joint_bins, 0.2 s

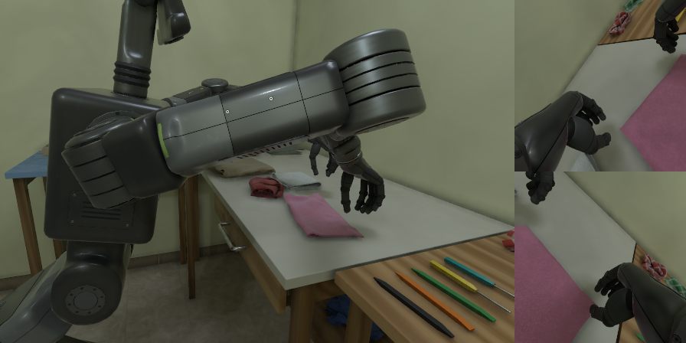R joints 122 24 -113 99 74 -60 73, 565 -45 870, -5 -1 -100, 99 16 -5, 24, tips 15 27 124, 21 66 126, 4 67 125, -12 67 121, -28 69 109. L joints 123 46 -114 96 89 -48 28, 602 194 895, 0 0 -100, -91 41 0, 24, tips 15 -28 125, 21 -66 125, 4 -67 125, -12 -67 122, -28 -69 109. Torso joints 173. Base. Camera 136 -632 1139, 27 93 -26, 96 -27 4

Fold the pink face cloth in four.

125 125 127 123 128 126 132 66 128 128 128 128 128 128 128 128 128 128 128 128 128 128 128 126 120 125 129 117 125 154 63 128 128 128 128 128 128 128 128 128 128 128 128 128 128 128 128 128 128 128
